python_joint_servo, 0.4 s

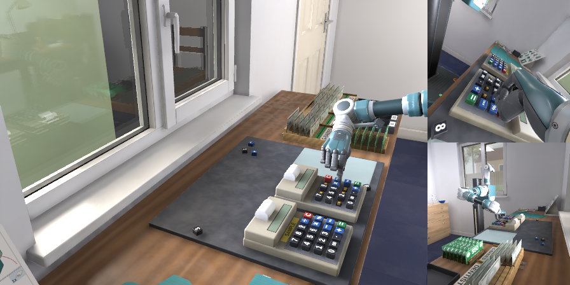R joints 64 86 -81 83 147 -86 -102, 377 -382 831, -8 34 -94, 3 94 34, 0, tips 21 44 80, 17 48 125, 6 44 74, -10 40 66, -22 38 60. Torso joints 591. Base. Camera 224 684 1413, 43 -80 -42, -88 -47 -1
arm.servo_j([1.117, 1.508, -1.420, 1.449, 2.563, -1.495, -1.786])
arm.gripper.move(0.000)
arm.move_thumb(0.021, 0.044, 0.080)
arm.move_index(0.017, 0.048, 0.125)
arm.move_middle(0.006, 0.044, 0.074)
arm.move_ring(-0.010, 0.040, 0.066)
arm.move_little(-0.022, 0.038, 0.060)
torso.move(0.591)
base.move(0.000, 0.000, 0.000)

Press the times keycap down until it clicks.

arm.servo_j([1.081, 1.461, -1.432, 1.394, 2.563, -1.475, -1.832])
arm.move_thumb(0.022, 0.045, 0.081)
arm.move_index(0.017, 0.049, 0.124)
arm.move_middle(0.006, 0.043, 0.074)
